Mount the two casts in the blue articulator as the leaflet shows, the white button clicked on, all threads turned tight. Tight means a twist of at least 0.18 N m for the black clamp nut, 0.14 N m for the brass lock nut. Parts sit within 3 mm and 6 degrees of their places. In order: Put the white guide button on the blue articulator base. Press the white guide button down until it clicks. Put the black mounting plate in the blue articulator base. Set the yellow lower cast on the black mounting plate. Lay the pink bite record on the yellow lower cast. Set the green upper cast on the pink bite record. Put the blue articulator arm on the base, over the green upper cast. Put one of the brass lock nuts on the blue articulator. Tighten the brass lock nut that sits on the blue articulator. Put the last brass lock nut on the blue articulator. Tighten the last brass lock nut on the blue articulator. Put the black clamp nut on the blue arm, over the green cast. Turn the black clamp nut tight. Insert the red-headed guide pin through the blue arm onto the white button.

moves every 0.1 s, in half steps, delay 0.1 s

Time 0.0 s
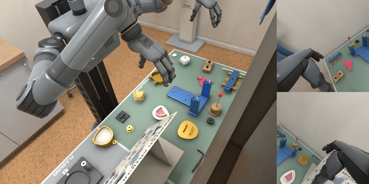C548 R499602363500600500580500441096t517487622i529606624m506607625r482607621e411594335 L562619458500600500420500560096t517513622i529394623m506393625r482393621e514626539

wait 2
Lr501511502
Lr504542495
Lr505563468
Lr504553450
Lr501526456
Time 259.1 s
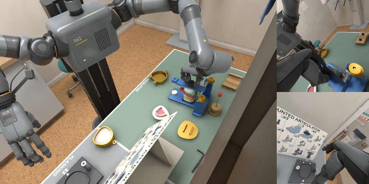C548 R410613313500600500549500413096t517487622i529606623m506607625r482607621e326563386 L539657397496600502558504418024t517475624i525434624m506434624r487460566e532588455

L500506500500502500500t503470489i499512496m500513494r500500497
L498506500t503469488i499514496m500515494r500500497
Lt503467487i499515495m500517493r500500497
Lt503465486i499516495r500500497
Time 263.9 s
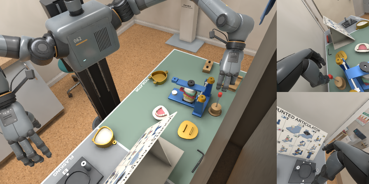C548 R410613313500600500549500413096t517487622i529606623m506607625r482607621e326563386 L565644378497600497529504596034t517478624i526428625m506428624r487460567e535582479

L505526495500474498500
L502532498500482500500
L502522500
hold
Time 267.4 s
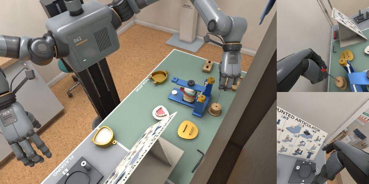C548 R410613313500600500549500413096t517487622i529606623m506607625r482607621e326563386 L565642378498600496514504599007t517466623i524443624m506441624r487460561e534577482

L467404527500522500500t501488497m500506498r500499498e489476526
L462424531500520502500
L447448540500520502500r500499499
L430472550500522502500
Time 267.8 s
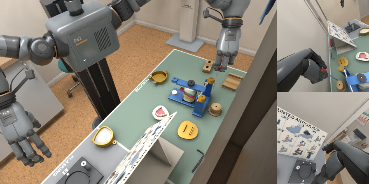C548 R410613313500600500549500413096t517487622i529606623m506607625r482607621e326563386 L558621383498600496528505596007t517466623i524443624m506441624r487459558e532572488

L419482559500524500500r500499499
L412488564500526500500
L406496567502526502500
L408502565502524502500
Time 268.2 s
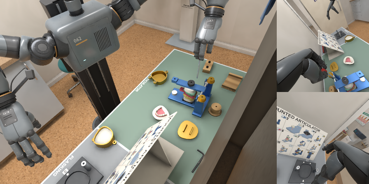C548 R410613313500600500549500413096t517487622i529606623m506607625r482607621e326563386 L541616396497600496545505589007t517466623i524443624m506441624r487458557e529572502

L421518555500520502500
L439534543500514502500
L465542525502508502500
L489540508502504502500
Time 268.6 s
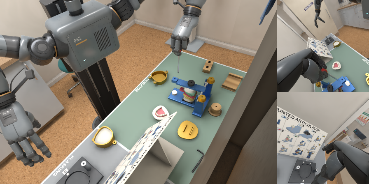C548 R410613313500600500549500413096t517487622i529606623m506607625r482607621e326563386 L523619408497600496557505582007t517466623i524443624m506441624r487458557e524575514

L498528500
L500516500
L500506500
hold
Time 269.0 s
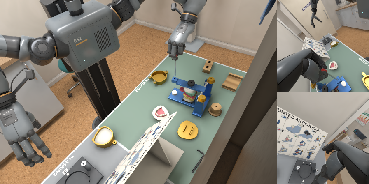C548 R410613313500600500549500413096t517487622i529606623m506607625r482607621e326563386 L522626409496600497559505581007t517466623i524443624m506441624r487458557e524576515

L500500500
hold
hold
L496502499496500499500
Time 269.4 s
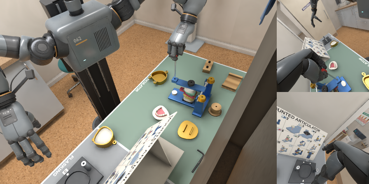C548 R410613313500600500549500413096t517487622i529606623m506607625r482607621e326563386 L522626409496600497559505581007t517466623i524443624m506441624r487458557e525576515

L494506497494500499500
L496508501496500499500
L498512500
L500512500
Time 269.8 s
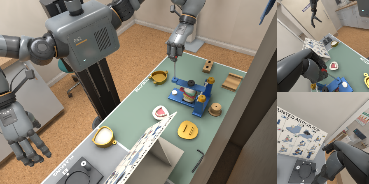C548 R410613313500600500549500413096t517487622i529606623m506607625r482607621e326563386 L521627409497600494559507581007t517466623i524443624m506441624r487458557e524576516

L500512498
hold
hold
hold
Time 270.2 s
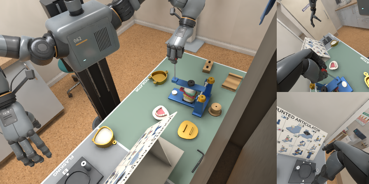C548 R410613313500600500549500413096t517487622i529606623m506607625r482607621e326563386 L521630408497600494559507581007t517466623i524443624m506441624r487458557e524576516

hold
L500522500
L500546500
L498560500
L498566500e505500491
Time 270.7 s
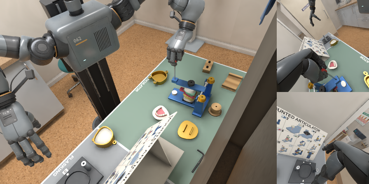C548 R410613313500600500549500413096t517487622i529606623m506607625r482607621e326563386 L521634408497600494559507581007t517466623i524443624m506441624r487458557e525577515

L500566500
L500558500
L498544500
L500526500
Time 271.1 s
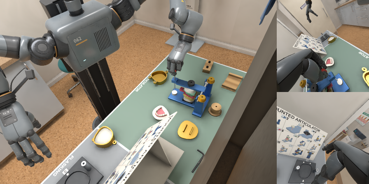C548 R410613313500600500549500413096t517487622i529606623m506607625r482607621e326563386 L521649408497600494559507581007t517466623i524443624m506441624r487458557e526578513

L500514500
L500508500
hold
hold
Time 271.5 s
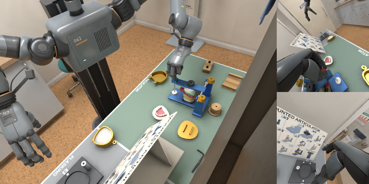C548 R410613313500600500549500413096t517487622i529606623m506607625r482607621e326563386 L521652408497600494559507581007t517466623i524443624m506441624r487458557e527578512

Lt502488496m500506497r500499499
hold
hold
Lt501494498i500503499m500503498
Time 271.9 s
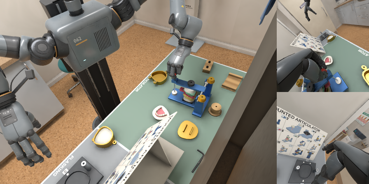C548 R410613313500600500549500413096t517487622i529606623m506607625r482607621e326563386 L521653408497600494559507581007t517466623i524443624m506442624r486457556e527578512

L500500500t499500500i500501500m500500501r500501501
Lt500501500i500499500m500499500
Lt500501500i500498500m500498500
Lt500502500i500497500m500498500
Lt500503500i500497500m500497500
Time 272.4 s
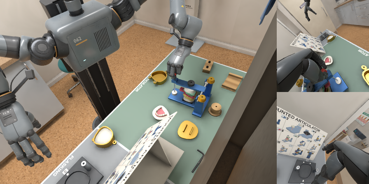C548 R410613313500600500549500413096t517487622i529606623m506607625r482607621e326563386 L521652408497600494559507581010t517468623i524442624m506440624r487458557e527578512

Lt500506500i501492500m500494500r500501503
Lt500504500m500495500r500501505
Lr500502506
L498498500r500501506
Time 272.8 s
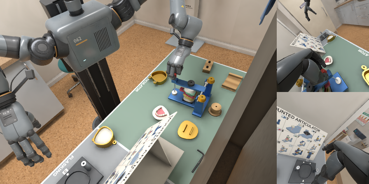C548 R410613313500600500549500413096t517487622i529606623m506607625r482607621e326563386 L521653408497600494559507581021t516472623i525435624m506434624r487459560e527578512

L500478500t500506500i501494500m500494500r500500505
L502454502t500512500i501489500m500489500
L513444520t500516500i501484500m500484500
L528442543t500514500i501487500m500486500
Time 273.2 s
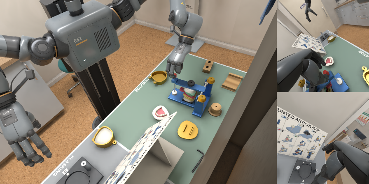C548 R410613313500600500549500413096t517487622i529606623m506607625r482607621e326563386 L521648408497600494559507581032t516477624i526428625m506429625r487460566e526578513

L550452568
R502498502 L567468590
L572482599m500499500
L572488597
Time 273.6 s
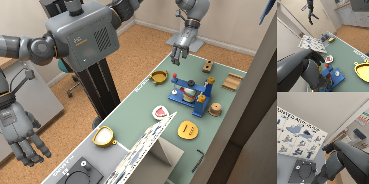C548 R410613313500600500549500413096t517487622i529606623m506607625r482607621e326563386 L531637422497600494559507581059t516491624i527416625m506415625r487459566e519579524

L557492579
R498500498 L540496557
L524498531
L510500511
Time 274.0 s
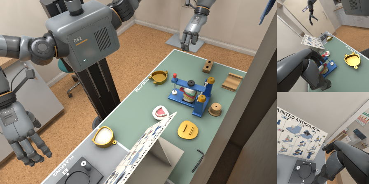C548 R410613313500600500549500413096t517487622i529606623m506607625r482607621e326563386 L543635440497600493559507581060t516492623i527416625m506415625r487459566e513581532

hold
hold
hold
hold
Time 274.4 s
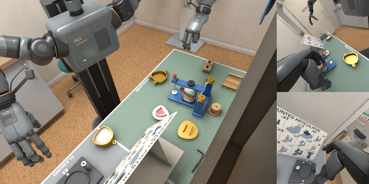C548 R410613313500600500549500413096t517487622i529606623m506607625r482607621e326563386 L545635441497600494559507581060t516492623i527416625m506415625r487459566e513581532

hold
hold
hold
hold
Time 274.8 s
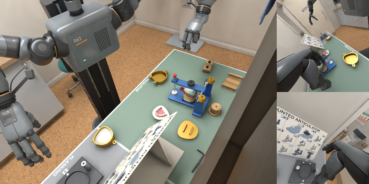C548 R410613313500600500549500413096t517487622i529606623m506607625r482607621e326563386 L544635441497600494559507581060t516492623i527416625m506415625r487459566e513581532

hold
hold
hold
hold
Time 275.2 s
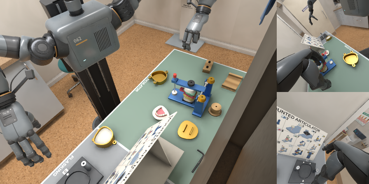C548 R410613313500600500549500413096t517487622i529606623m506607625r482607621e326563386 L544635441497600494559507581060t516492623i527416625m506415625r487459566e513581532

done
